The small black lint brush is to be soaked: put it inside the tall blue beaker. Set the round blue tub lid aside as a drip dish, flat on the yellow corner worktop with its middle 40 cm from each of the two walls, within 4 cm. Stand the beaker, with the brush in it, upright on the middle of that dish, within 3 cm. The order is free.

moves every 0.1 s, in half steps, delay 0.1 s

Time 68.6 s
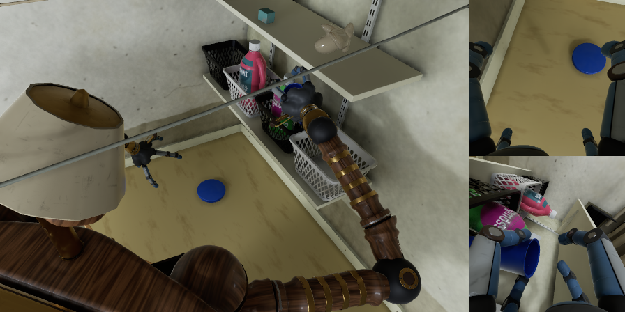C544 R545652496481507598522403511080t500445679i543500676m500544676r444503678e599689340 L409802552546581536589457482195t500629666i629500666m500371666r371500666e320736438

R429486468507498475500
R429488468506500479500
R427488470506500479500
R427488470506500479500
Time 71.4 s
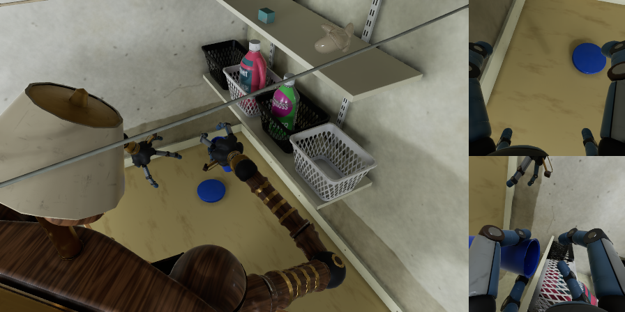C544 R483731516457522587535415539080t500445679i543500676m500544676r444503678e573736370 L409802552546581536589457482195t500629666i629500666m500371666r371500666e319736438

R488588546492504511500
R486588545493504512500
R485586546493504512500
R484584548492504511500
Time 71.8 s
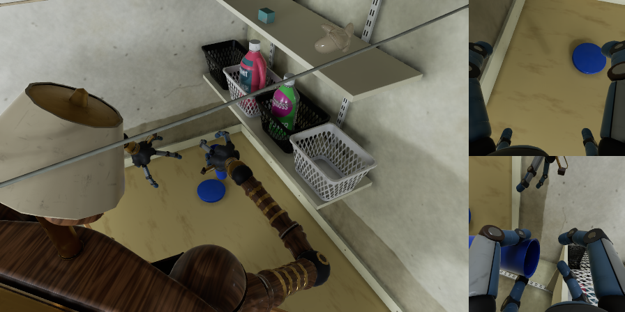C544 R480751527456524587544421544080t500445679i543500676m500544676r444503678e564744375 L409802552546581536589457482195t500629666i629500666m500371666r371500666e319736438

R481584548492504511500
R480582545493506510500
R482576539493506510500
R486566532496504509500
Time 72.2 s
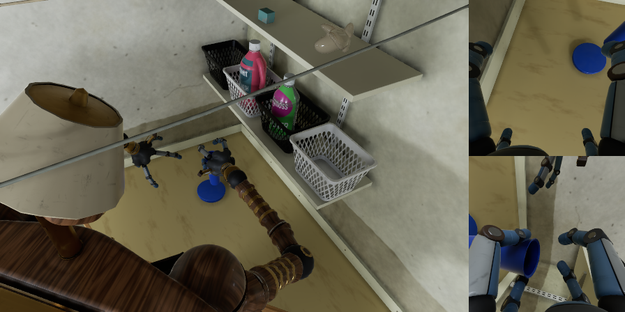C544 R476771538456525586551428547080t500445679i543500676m500544676r444503678e553748383 L409802552546581536589457482195t500629666i629500666m500371666r371500666e319736438

R494550518
R499536504
R502516497
hold
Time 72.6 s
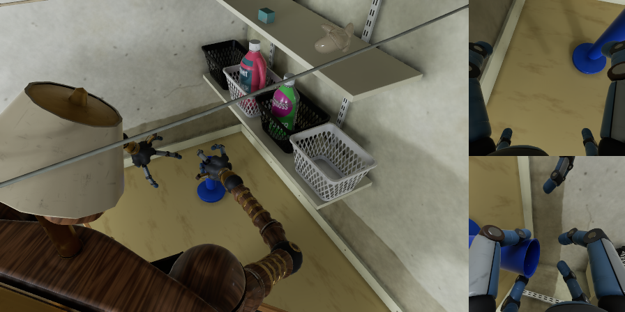C544 R473784543457525586555431548080t500445679i543500676m500544676r444503678e547750387 L409802552546581536589457482195t500629666i629500666m500371666r371500666e319736438

hold
hold
hold
hold
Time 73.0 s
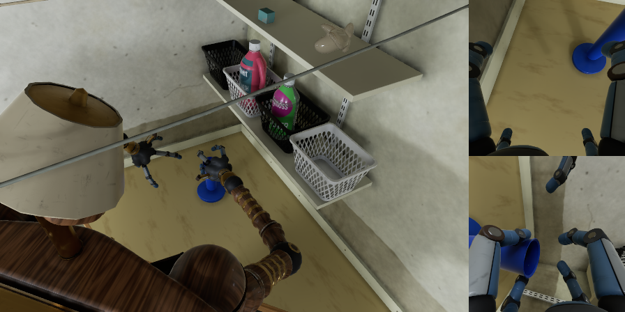C544 R473784543457525587555431547080t500445679i543500676m500544676r444503678e546751387 L409802552546581536589457482195t500629666i629500666m500371666r371500666e319736438

hold
R504496495
hold
hold
hold
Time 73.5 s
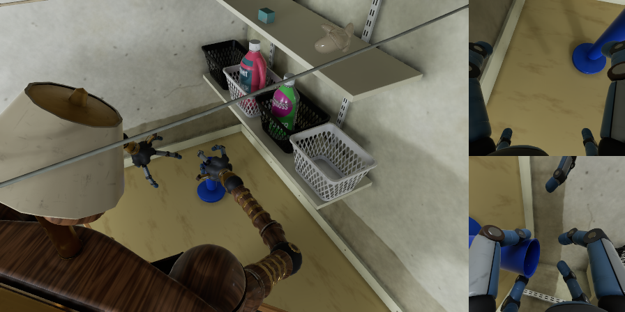C544 R474784543457525587555431547080t500445679i543500676m500544676r444503678e547751387 L409802552546581536589457482195t500629666i629500666m500371666r371500666e319736438

R497508500497500500500
R496516502496500502500
R497514500
R498510499499500502500
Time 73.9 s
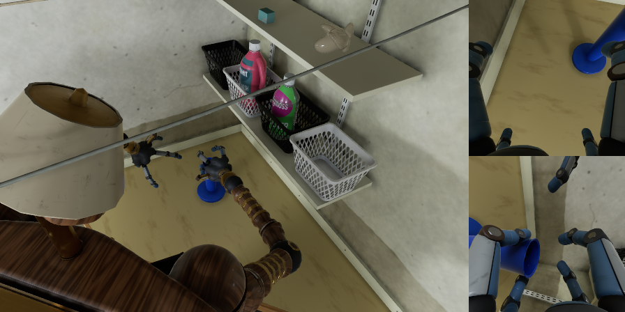C544 R473786544457527586555432549080t500445679i543500676m500544676r444503678e546750388 L409802552546581536589457482195t500629666i629500666m500371666r371500666e319736438

R500510497
R501508496t500507499r510496498
R501504496t500502500r503498500
Rt500499500i501500500m500501500r499500500
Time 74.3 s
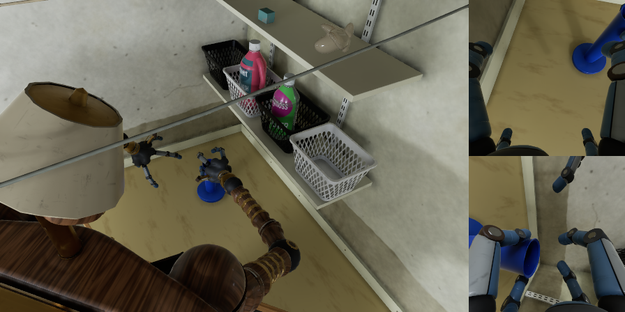C544 R473789544456527586556433549080t500445679i543500676m500544676r444503678e545750389 L409802552546581536589457482195t500629666i629500666m500371666r371500666e319736438

Ri502500500m500502500
Rt500498500i503500500m500503500r498499500
Rt500498500i503500500m500503500r498499500
Rt500494500i508500501m500508501r494498500
Rt500492500i515500502m500514502r491497500
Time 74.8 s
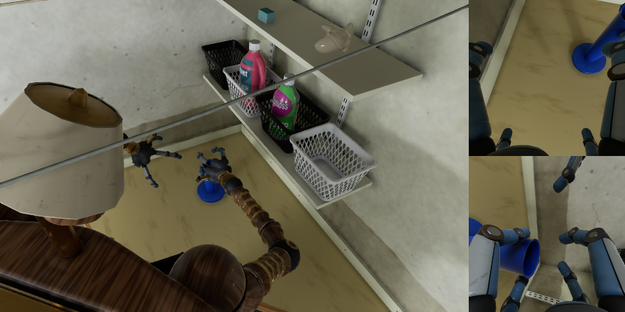C544 R473789544457527586556433549085t500442679i546500676m500547676r441504679e545750389 L409802552546581536589457482195t500629666i629500666m500371666r371500666e319736438

Rt500495500i514500502m500514502r493497500
Rt500499500i510500501r497498500
Ri505500501m500505501r501499500
Rr502500500
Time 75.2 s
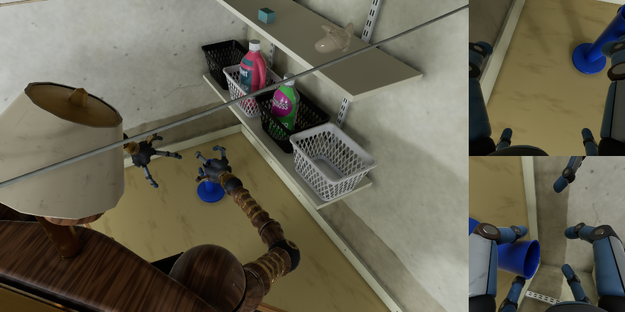C544 R473789544457527586556433549106t500436679i561500678m500561678r433500679e545750389 L409802552546581536589457482195t500629666i629500666m500371666r371500666e319736438

Rr503500500
Ri501500500
hold
R502498494t500497500i503500500m500503500r498500500
R506492482t500492500i509500500m500509500r492500500
R514486468t500492500
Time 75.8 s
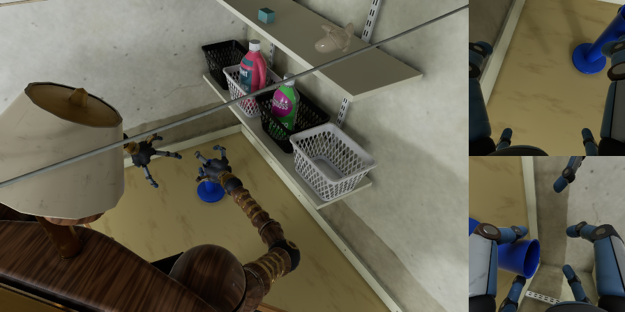C544 R473789544457527586556433549108t500436679i564500679m500564679r436500679e545750389 L409802552546581536589457482195t500629666i629500666m500371666r371500666e319736438

R519480459
R524476453
R529472442
R532468431
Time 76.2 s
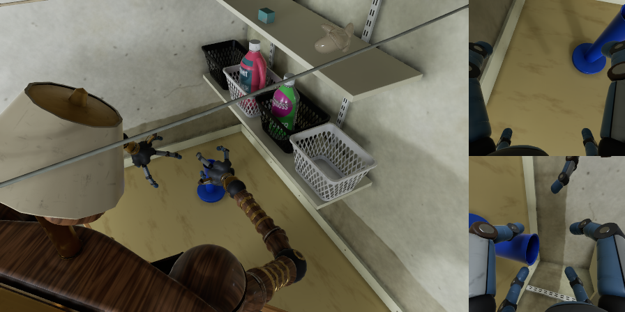C544 R478785535457527586556433549124t500428679i572500679m500572679r428500679e553754377 L409802552546581536589457482195t500629666i629500666m500371666r371500666e319736438

R536464427500498500500
R535464428
R528470443
R519480462
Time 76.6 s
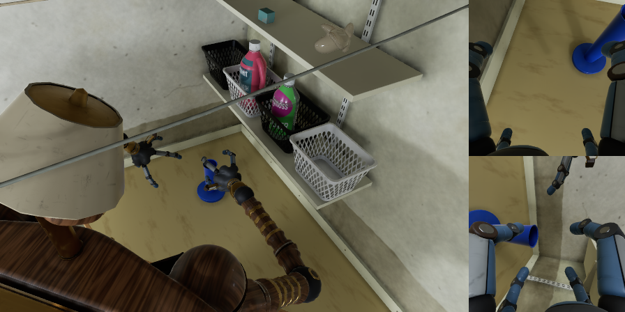C544 R485778521457527586556433549124t500428679i572500679m500572679r428500679e560755366 L409802552546581536589457482195t500629666i629500666m500371666r371500666e319736438

R509490482
R502496494
hold
hold
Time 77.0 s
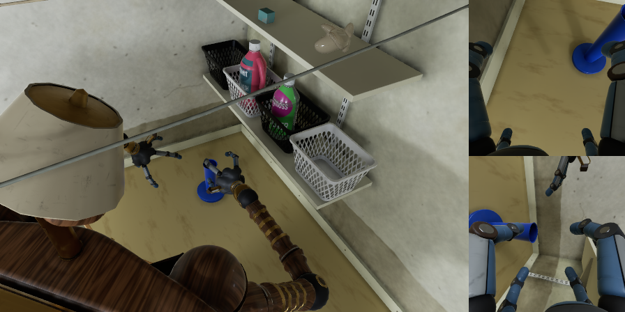C544 R487775516457527586555433549124t500428679i572500679m500572679r428500679e564754361 L409802552546581536589457482195t500629666i629500666m500371666r371500666e320736438

hold
hold
hold
hold
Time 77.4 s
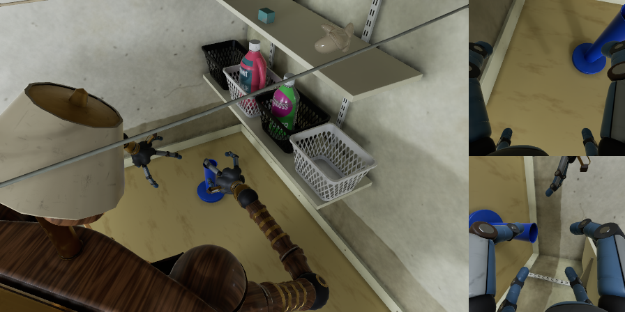C544 R487775516456527586555433549124t500428679i572500679m500572679r428500679e564754361 L409802552546581536589457482195t500629666i629500666m500371666r371500666e320736438

hold
hold
hold
hold
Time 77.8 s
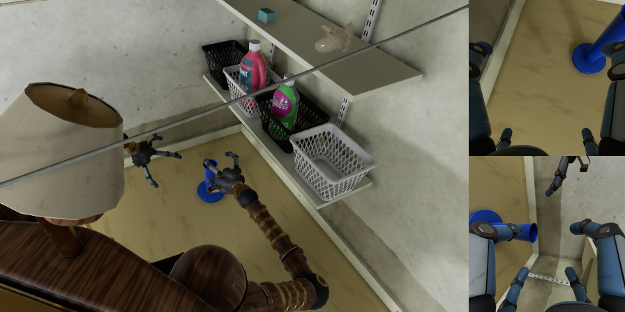C544 R487776516456527586555433549124t500428679i572500679m500572679r428500679e564754362 L409802552546581536589457482195t500629666i629500666m500371666r371500666e320736438

done
